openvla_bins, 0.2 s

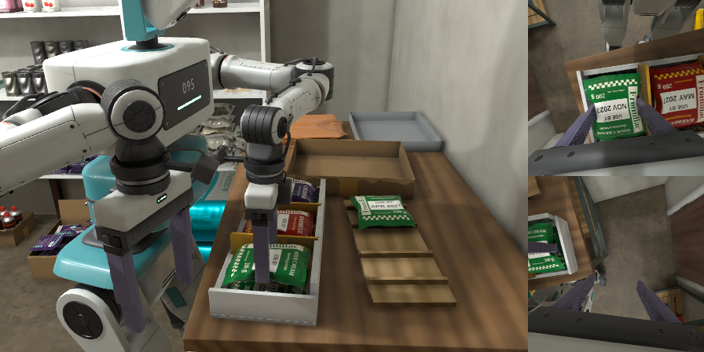R -139 161 615, 3 91 41, -44 38 -81, 97. L 5 154 841, 2 91 41, 15 -40 90, 91. Base. Camera 560, -3 -91 -40

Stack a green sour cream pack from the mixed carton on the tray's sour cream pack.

128 128 128 128 128 128 194 128 139 133 129 128 128 225 128 128 128
